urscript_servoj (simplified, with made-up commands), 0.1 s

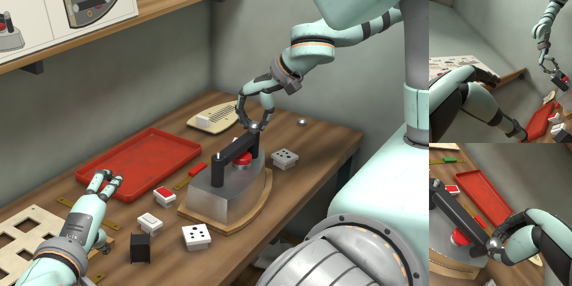R joints 133 97 -125 136 -133 59 -126, 459 -270 138, -1 -1 -100, 99 10 -1, 16, tips 12 26 104, 20 54 105, 5 54 104. L joints 29 79 -32 126 11 23 49, 447 137 166, 34 -78 -53, -22 49 -85, 81, tips 13 10 103, 18 -89 104, 3 -90 105. Torso joints 172. Base. Camera -43 596 650, 49 -72 -49, -82 -58 3
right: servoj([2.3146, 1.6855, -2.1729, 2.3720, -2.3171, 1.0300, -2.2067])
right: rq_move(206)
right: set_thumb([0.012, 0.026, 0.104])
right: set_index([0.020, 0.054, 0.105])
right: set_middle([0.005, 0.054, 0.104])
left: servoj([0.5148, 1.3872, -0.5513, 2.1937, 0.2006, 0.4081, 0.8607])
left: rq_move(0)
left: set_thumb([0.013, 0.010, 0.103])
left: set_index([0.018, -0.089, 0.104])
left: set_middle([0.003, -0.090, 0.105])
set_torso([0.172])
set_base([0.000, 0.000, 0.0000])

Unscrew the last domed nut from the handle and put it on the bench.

right: servoj([2.2961, 1.7574, -2.1771, 2.2875, -1.9477, 0.7679, -2.7673])
right: rq_move(253)
right: set_thumb([0.014, 0.041, 0.098])
right: set_index([0.019, 0.046, 0.102])
right: set_middle([0.005, 0.047, 0.101])
left: servoj([0.5124, 1.3886, -0.5486, 2.1940, 0.2012, 0.4096, 0.8598])
set_base([0.000, 0.000, -0.0001])
